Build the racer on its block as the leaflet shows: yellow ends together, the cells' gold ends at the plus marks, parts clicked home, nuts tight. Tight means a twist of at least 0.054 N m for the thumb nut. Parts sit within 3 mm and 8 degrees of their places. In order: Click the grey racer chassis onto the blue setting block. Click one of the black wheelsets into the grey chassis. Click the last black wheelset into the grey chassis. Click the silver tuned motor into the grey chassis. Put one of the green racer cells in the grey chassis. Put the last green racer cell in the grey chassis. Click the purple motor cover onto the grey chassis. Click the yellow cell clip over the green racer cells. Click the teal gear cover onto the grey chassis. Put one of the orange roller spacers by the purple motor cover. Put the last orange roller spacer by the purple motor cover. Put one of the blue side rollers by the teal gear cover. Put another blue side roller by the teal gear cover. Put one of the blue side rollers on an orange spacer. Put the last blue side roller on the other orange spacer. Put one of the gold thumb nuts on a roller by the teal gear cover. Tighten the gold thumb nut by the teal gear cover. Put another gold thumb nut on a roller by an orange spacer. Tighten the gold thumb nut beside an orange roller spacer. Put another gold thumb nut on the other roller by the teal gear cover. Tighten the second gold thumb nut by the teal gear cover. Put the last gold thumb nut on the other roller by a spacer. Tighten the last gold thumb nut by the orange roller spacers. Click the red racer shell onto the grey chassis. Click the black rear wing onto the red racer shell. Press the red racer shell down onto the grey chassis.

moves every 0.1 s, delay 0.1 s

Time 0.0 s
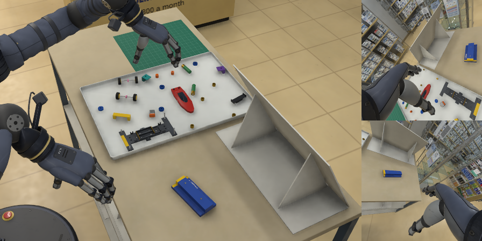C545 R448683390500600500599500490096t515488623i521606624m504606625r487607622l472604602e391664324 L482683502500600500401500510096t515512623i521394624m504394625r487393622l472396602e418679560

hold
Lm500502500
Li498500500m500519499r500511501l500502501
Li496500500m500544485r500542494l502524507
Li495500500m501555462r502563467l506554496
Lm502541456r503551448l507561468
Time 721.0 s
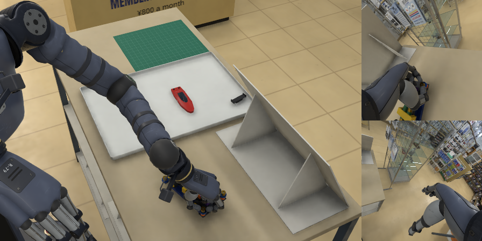C545 R453633337500600500590500457096t515488623i521606624m504606625r487607622l472604602e377615294 L516739413500600500401500512002t519467606i518442608m506456569r490459563l479459556e457699489

Lt498492498
Lt498492497i501508496
Li502508496
hold
Lt499492496
Lt498491497i502509496
Li502509496
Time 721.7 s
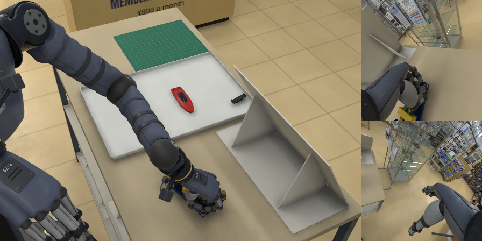C545 R453633337500600500590500457096t515488623i521606624m504606625r487607622l472604602e377615294 L516739413500600500401500512001t516465607i520443608m506456569r490459563l479459556e457699489

hold
Lt499490496i500509495
Lt496499499i503501499
Lt495501499i504498499
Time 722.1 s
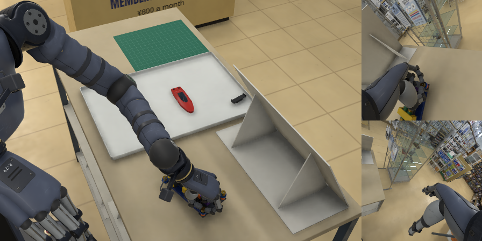C545 R453633337500600500590500457096t515488623i521606624m504606625r487607622l472604602e377615294 L516739413500600500401500512000t513465607i524444609m506456569r490459563l479459556e457699489

Lt497502499
Lt501503500i500496500
Lt506503500i495496500
Lt509502500i492497500
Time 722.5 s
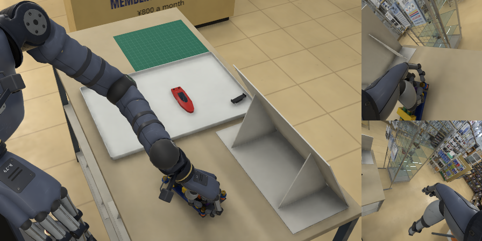C545 R453633336500600500590500457096t515488623i521606624m504606625r487607622l472604602e377615294 L516739413500600500401500512003t511467606i526441608m506456569r490459563l479459556e457699489

Lt509502500i493498500
Lt505499499i496502499
Lt502495498i500507498
Lt500491497i501511497
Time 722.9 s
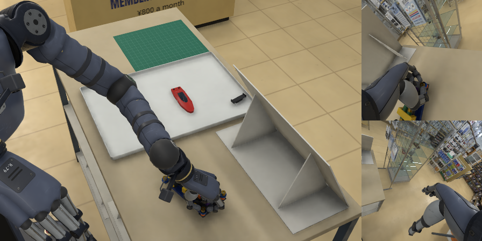C545 R453633337500600500590500457096t515488623i521606624m504606625r487607622l472604602e377615294 L516739413500600500401500512006t520468606i518439608m506456569r490459563l479459556e457699489

Lt498491498i502510497
hold
hold
hold
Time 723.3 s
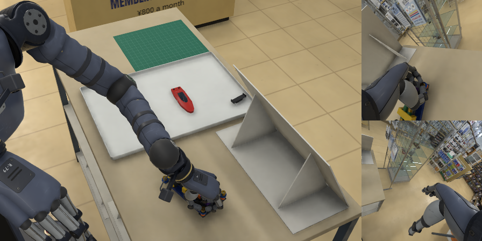C545 R453633337500600500590500457096t515488623i521606624m504606625r487607622l472604602e377615294 L516739413500600500401500512001t518466607i519443608m506456569r490459563l479459556e457699489

Lt499492496
hold
Lt499492496
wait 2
Lt499500500i502501500
Lt498501500i503498500
Lt498502500i503496500
Lt499502499i500496499
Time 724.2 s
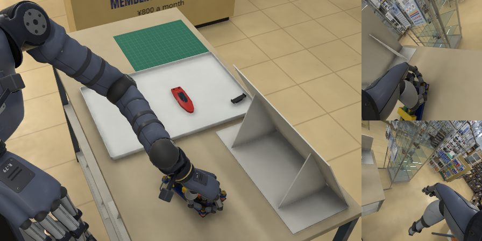C545 R453633337500600500590500457096t515488623i521606624m504606625r487607622l472604602e377615294 L516739413500600500401500512002t515466607i522442608m506456569r490459563l479459556e457699489

Lt502502499i498497499
Lt504501500i496499500
Lt505501500
Lt503499500i498502500
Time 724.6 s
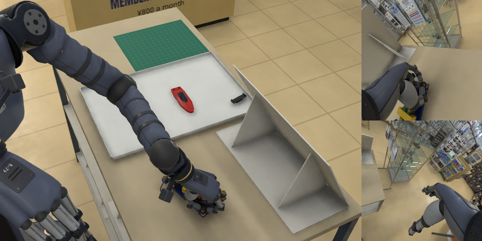C545 R453633337500600500590500457096t515488623i521606624m504606625r487607622l472604602e377615294 L516739413500600500401500512006t518469606i519439608m506456569r490459563l479459556e457699489

Lt501496499i500505499
Lt500492498i501509497
Lt500490498i502510497
Lt498492497
